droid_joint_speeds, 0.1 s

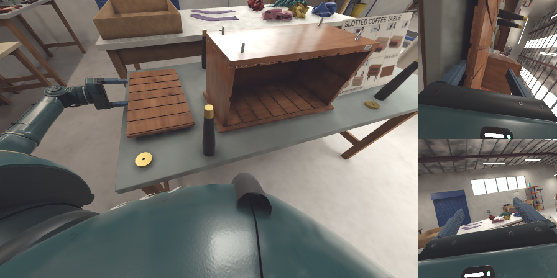R joints 65 66 -45 129 -11 -49 82, 521 -260 430, 88 9 46, 10 -100 0, 110. L joints 22 61 -9 61 136 -70 3, 533 465 66, 63 -74 -21, 12 -18 98, 88. Torso joints 144. Base. Head 13 51. Camera 103 17 405, 61 14 -78, 22 -98 0

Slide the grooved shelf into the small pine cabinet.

[0.00, 0.00, 0.00, 0.00, 0.00, 0.00, 0.00, 0.00, 0.02, 0.03, -0.03, 0.01, -0.04, 0.01, 0.03, 0.52, 0.000, 0.000, 0.000, 0.00, 0.00, 0.00]
